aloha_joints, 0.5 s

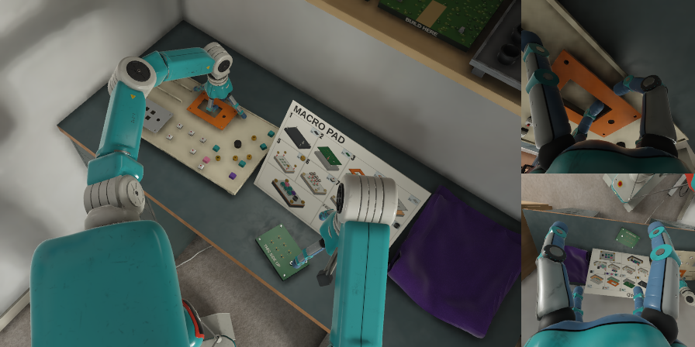R joints 123 18 -59 53 109 -116 -19, 419 35 473, 0 0 -100, -1 100 0, 126, tips 0 -73 123, 72 0 123, 0 72 123, -72 0 123. L joints 30 90 -56 61 -73 64 18, 342 723 36, 1 1 -100, 74 67 1, 24, tips 0 19 112, 95 0 110, 0 -18 112, -95 0 110. Torso joints 386. Base. Camera 194 -184 1245, 15 46 -88, 97 -25 4
[0.518, 1.570, -0.974, 1.070, -1.275, 1.122, 0.309, 0.19, 0.000, 0.019, 0.112, 0.095, 0.000, 0.110, 0.000, -0.018, 0.112, -0.095, 0.000, 0.110, 2.151, 0.308, -1.026, 0.932, 1.895, -2.019, -0.339, 1.00, 0.000, -0.073, 0.123, 0.072, 0.000, 0.123, 0.000, 0.072, 0.123, -0.072, 0.000, 0.123, 0.386, 0.000, 0.000, 0.000]

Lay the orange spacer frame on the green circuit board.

[0.518, 1.573, -0.974, 1.072, -1.274, 1.122, 0.310, 0.03, 0.000, 0.014, 0.109, 0.093, 0.000, 0.111, 0.000, -0.010, 0.108, -0.093, 0.000, 0.111, 2.151, 0.308, -1.026, 0.932, 1.895, -2.019, -0.339, 1.00, 0.000, -0.073, 0.123, 0.072, 0.000, 0.123, 0.000, 0.072, 0.123, -0.072, 0.000, 0.123, 0.386, 0.000, 0.000, 0.000]
